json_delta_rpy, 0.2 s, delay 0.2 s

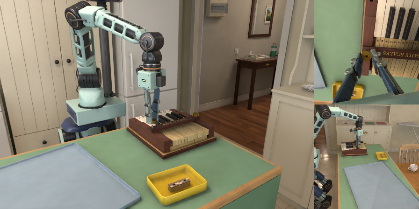R 523 73 127, 0 0 -100, -34 94 0, 25. Base. Camera 1254 -379 472, -79 52 -32, 55 84 0

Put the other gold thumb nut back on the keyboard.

{"arm": {"position": {"x": -0.4, "y": 0.1, "z": -0.6}, "grip": 0.00}}
